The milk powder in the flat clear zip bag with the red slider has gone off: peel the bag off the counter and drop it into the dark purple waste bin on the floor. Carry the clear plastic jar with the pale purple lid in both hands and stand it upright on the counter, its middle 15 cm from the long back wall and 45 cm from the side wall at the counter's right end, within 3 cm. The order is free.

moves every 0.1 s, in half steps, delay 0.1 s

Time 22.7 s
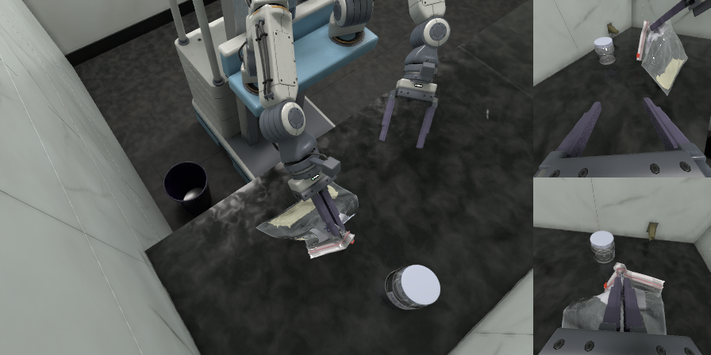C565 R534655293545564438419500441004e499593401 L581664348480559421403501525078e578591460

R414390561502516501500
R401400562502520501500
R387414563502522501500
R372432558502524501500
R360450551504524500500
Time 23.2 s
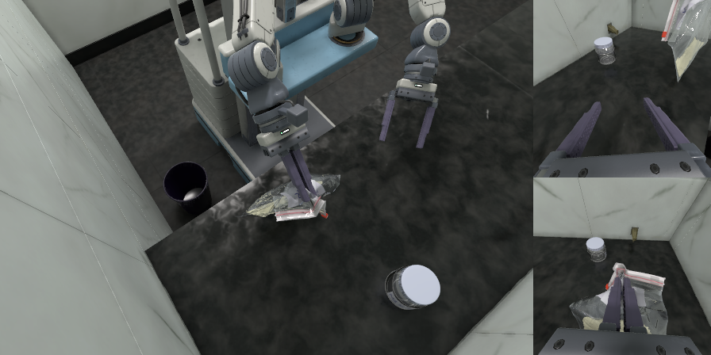C565 R517635304538564433413500451004e496588418 L581664349480559422403501525078e578591460

R351466545504526500500
R348478544504528500500
R347488546504530501500
R346496549503532503500
R346504554504536506500
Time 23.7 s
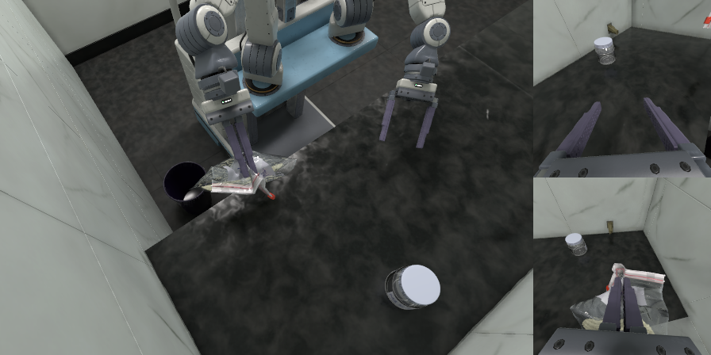C565 R489629313526565429406502467004e495587427 L581664349480559421403501525078e578591460

R346510558504538506500
R348520561503542508500
R347528563503544508500
R351538564503548508500
R354548567503550508500
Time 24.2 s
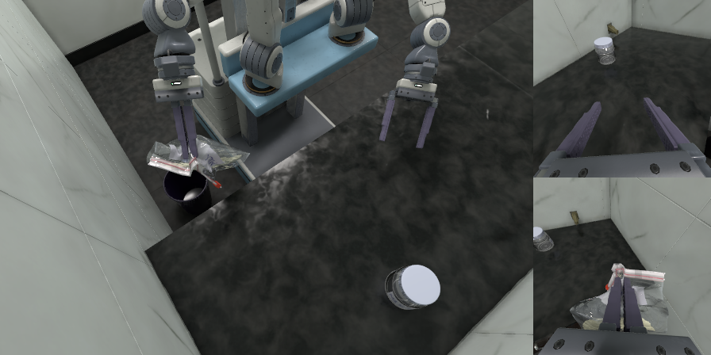C565 R460632324505567426400499492004e496587432 L581664349480559421403501525078e578591460

R357556569503552508500
R361566570505552508500
R365576570506554507500
R370584570506554507500
R376592570506554507500
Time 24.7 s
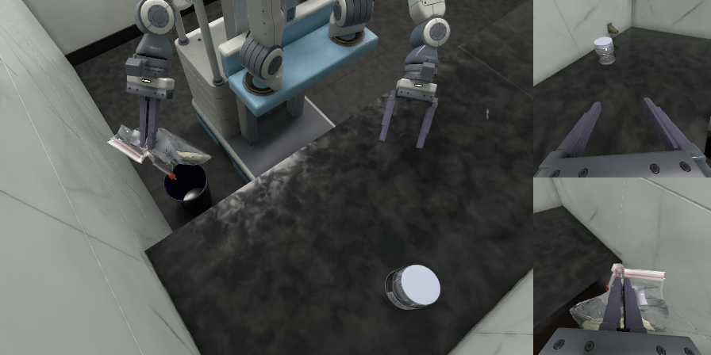C565 R433643336478569431403494525004e497587433 L581664349480559421403501525078e578591460

R383598568504552506500
R392608568505550504500
R400616569506550502500
R409622568506548500500
R418626567506546500500
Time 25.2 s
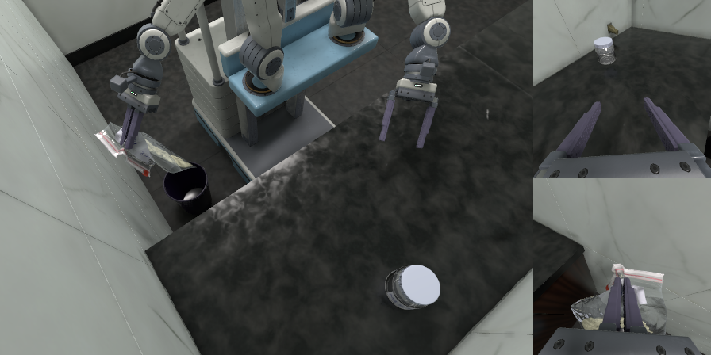C565 R412663349456570444417491555004e492587428 L581664349480559421403501525078e578591460

R427630566508544501500
R435634567508542501500
R442636567508540501500
R448640568506538500500
R456642569506536500500
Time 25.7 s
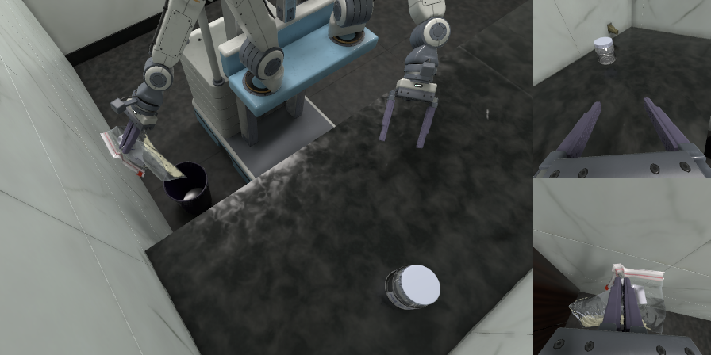C565 R398687361442572462435488575004e479589418 L581664349480559421403501525078e578591460

R461642568506536502500
R466640571507534503500
R470640572507532503500
R474640573510530502500
R477640575510528502500
